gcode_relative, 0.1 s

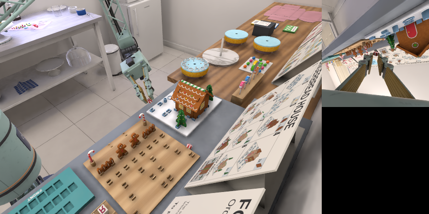R 580 -393 990, -50 -86 -13, 74 -50 45, 18. Base. Camera 178 -880 1494, 52 53 -67, 67 -74 -6

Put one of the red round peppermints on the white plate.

G91 G1 X13.7 Y-0.9 Z-1.4 A0.4 B3.6 C4.3 S16.9
